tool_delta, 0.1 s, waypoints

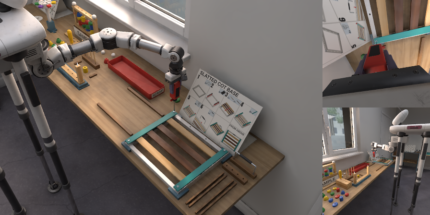R 79 1096 1323, 1 100 0, -75 1 -66, 42. Base. Camera 1310, 0 68 73, 100 0 0

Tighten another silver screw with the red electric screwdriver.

R500500505500500500490 B500500500
